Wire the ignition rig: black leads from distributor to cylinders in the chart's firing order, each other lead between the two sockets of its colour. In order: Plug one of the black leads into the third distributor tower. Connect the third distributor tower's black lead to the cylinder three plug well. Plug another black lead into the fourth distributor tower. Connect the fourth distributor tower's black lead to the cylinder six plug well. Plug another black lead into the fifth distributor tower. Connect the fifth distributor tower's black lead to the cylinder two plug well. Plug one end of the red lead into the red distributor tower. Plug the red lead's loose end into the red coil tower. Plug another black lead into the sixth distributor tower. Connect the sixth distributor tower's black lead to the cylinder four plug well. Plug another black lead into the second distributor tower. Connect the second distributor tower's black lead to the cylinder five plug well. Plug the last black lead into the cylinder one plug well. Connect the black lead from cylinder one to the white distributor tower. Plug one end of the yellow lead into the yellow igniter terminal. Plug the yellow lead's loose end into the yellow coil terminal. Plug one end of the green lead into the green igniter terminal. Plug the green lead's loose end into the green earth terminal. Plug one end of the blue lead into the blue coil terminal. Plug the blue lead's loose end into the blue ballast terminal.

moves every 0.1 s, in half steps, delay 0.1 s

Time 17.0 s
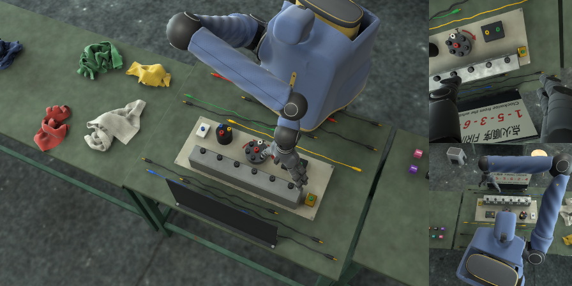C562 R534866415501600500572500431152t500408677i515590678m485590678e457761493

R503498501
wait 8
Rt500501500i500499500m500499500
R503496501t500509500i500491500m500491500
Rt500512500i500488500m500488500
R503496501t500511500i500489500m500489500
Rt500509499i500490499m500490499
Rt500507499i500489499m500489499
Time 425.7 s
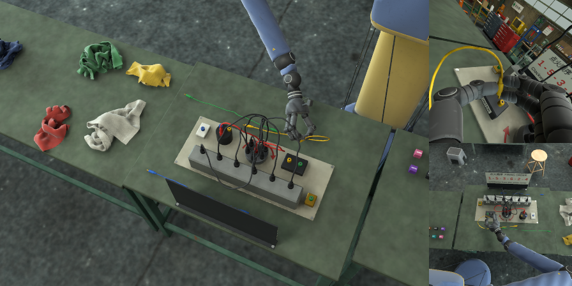C562 R556904463512528405413457477005t500484658i515513659m485512660e502815619

R453528476482514442500
R464530465485510454500
R480526458490508472500
R495518457495504489500
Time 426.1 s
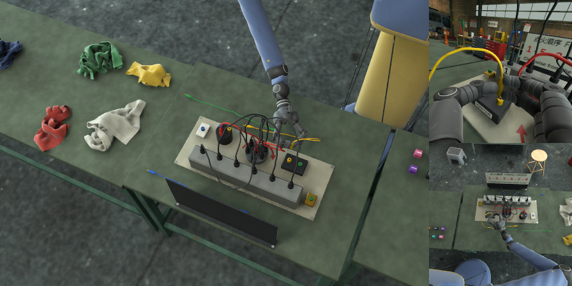C562 R546910457511512401401493488005t500484658i515513659m485512660e505826614

R503510471498502496500
hold
hold
hold
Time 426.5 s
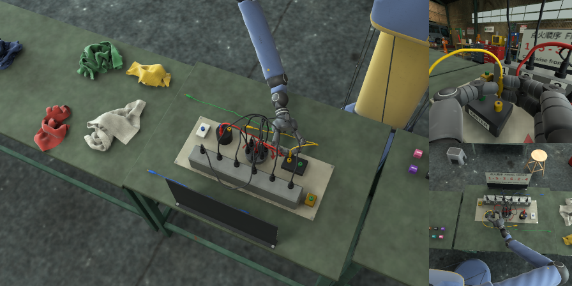C562 R545912452510510401401496489005t500484658i515513659m485512660e506829611

hold
hold
hold
hold
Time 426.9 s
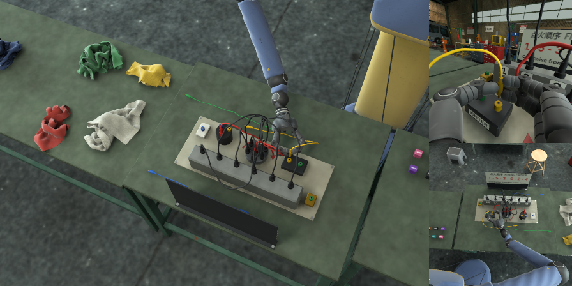C562 R545912452510510401401496489005t500484658i515513659m485512660e506829611

hold
R503498501501500502500
R503502503e497494497
R503504503503500501500
R503506503
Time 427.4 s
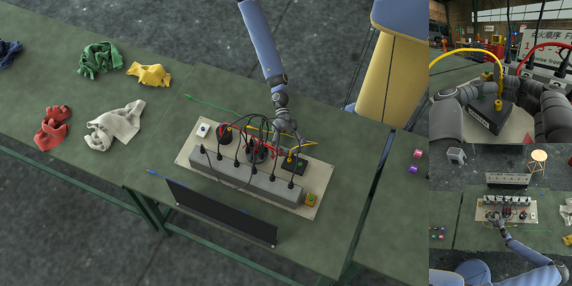C562 R545913452510511401401496489005t500484658i515513659m485512660e505828610

R503506503501500502500
R502504504502500504500
R503504501
R504502498
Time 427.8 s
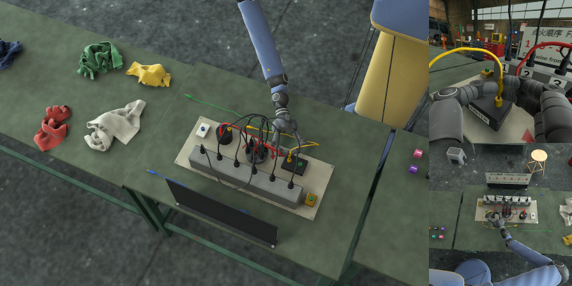C562 R545915452510512401401494489005t500484658i515513659m485512660e506829610

R503502497
R503502497
R505502496
R504502494
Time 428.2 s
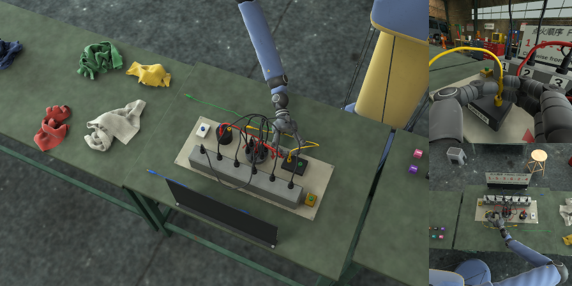C562 R545916452510512401401494489005t500484658i515513659m485512660e506830609

R504500494
R505500496
R503502497
R503502497
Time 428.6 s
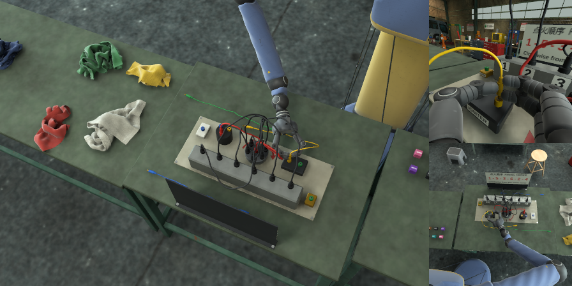C562 R546917450510512401401494489005t500485658i515513659m485512660e506831608

R503496501
hold
Rt500503499
R503498501i500498500
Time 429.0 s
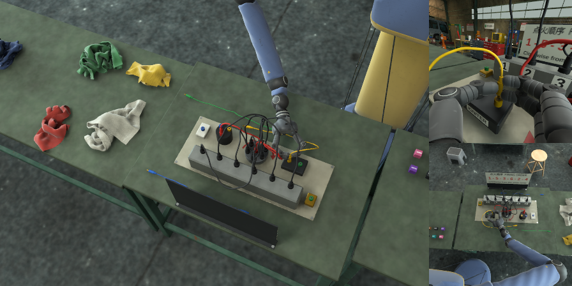C562 R546917450510512401401494489005t500485658i515513659m485512660e506830608

hold
Rt500503499
Rt500504498i500497499m500497498
R503498503m500496498
R504500505t500505498i500496499
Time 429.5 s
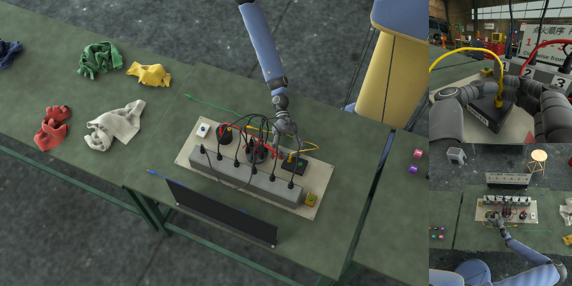C562 R546917450510512401401494489004t500485658i515512660m485512660e506831609

R503502503i500496498m500495497
R503504501t500506497i500495498
R503504501t500506497m500494497
R503506503
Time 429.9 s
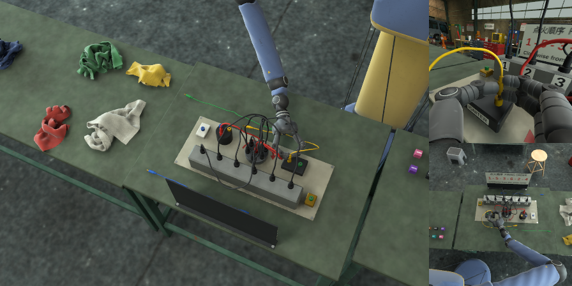C562 R546917451510512401401494489004t500486658i515512660m485512660e507831608

R503506501t500507496i500494497m500493496
R503506501
R503496501
Rt500508495i500493496m500491495
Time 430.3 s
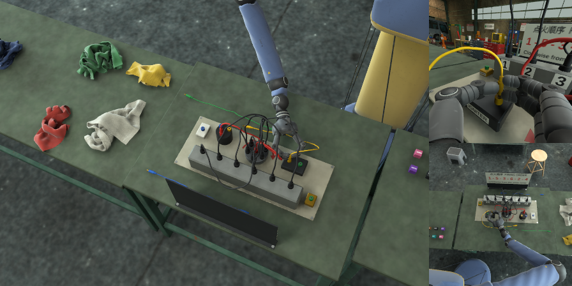C562 R546918451510512401401494489004t500486658i515512660m485512661e507831609

R503496501
hold
hold
hold
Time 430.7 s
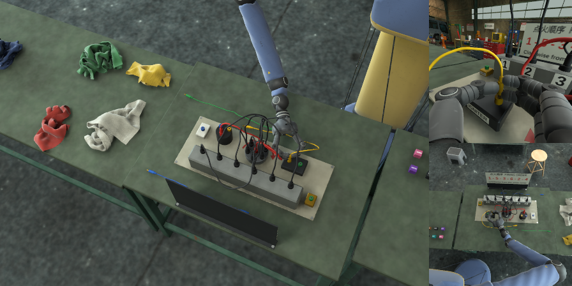C562 R546918451510512401401494489004t500486658i515512660m485512661e507831609

Rm500492496
Rt500505497i500496498m500496497
Rt500499499i500501499m500501498
Rt500496500i500504500m500504499
Ri500505500m500505500
R501498502t500496501
Rt500499500i500502500m500502500
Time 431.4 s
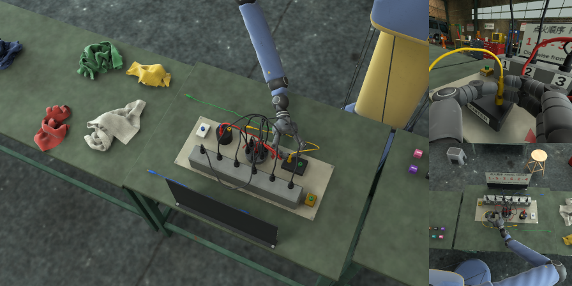C562 R546918451510512401401494489012t500482658i515516660m485516660e507831609

R502496499
R503492497
R505488496
R504488494t500501500
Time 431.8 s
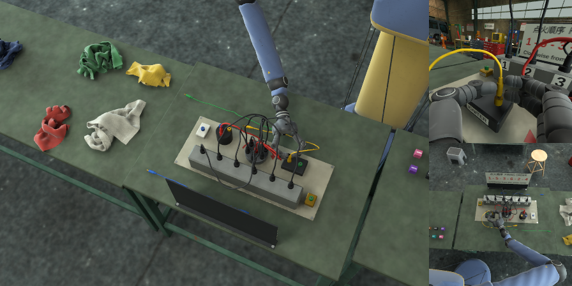C562 R546917450510512401401494489012t500482658i515517660m485517660e506831609

R504486494t500503499i500498499m500498499
R504488494t500501500i500499500m500500501
R503492497t500504499i500497499m500497499
Rt500506497i500495498m500495498
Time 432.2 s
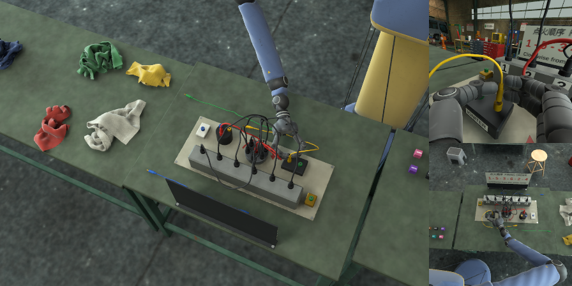C562 R546915449510512401401494489010t500484658i515516659m485516660e506830608

Rt500509496i500493497m500493497
Rt500512493i500490495m500489495
Rt500516490i500487493m500485492
Rt500515491
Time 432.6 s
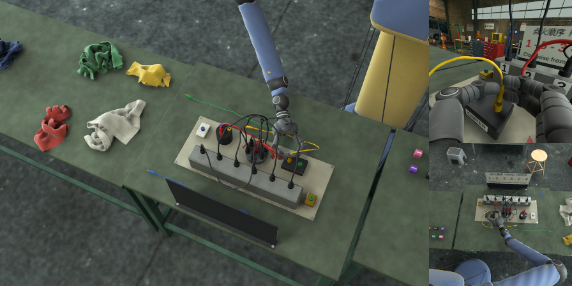C562 R546915449510512401401494489002t500489656i515512658m485514659e506830608

Ri500488494
Rt500512494i500489495m500486494
Rt500509495i500492496m500489495
Ri500492496m500488495
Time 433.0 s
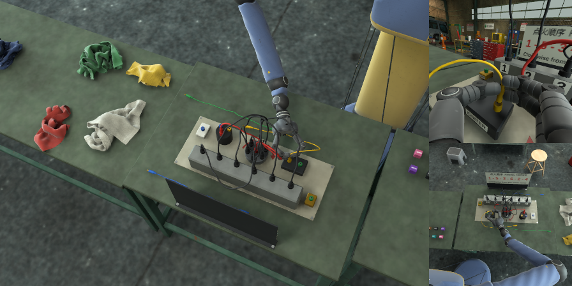C562 R546915449510512401401494489001t500489656i515511659m485515660e506830608

R505504502t500510495
R509512505
R509520507t500511494i500490495m500486493
R506528504t500513493i500488494m500484492
